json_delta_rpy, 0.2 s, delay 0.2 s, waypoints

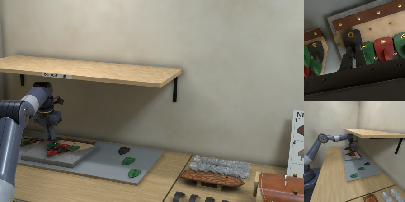R 664 160 71, 22 0 -98, 1 -100 0, 10. Base. Camera -804 -773 684, 92 30 -25, 31 -95 3

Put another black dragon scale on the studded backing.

{"arm": {"position": {"x": -0.5, "y": 0.2, "z": -7.2}, "rotation": {"roll": 0.0, "pitch": -0.1, "yaw": -0.5}, "grip": 0.00}, "base": {"forward": -0.6, "left": -0.6, "turn_left": 0.0}}
